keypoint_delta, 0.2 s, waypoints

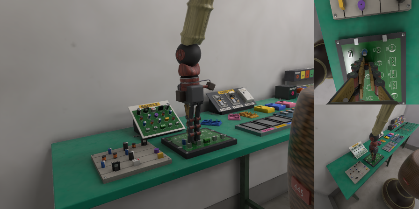R 103 268 728, 1 100 0, -38 0 93, 9. Base. Camera 1111, -1 20 98, 100 7 0

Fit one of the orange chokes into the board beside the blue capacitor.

R501504500498500504501499496 B501500500
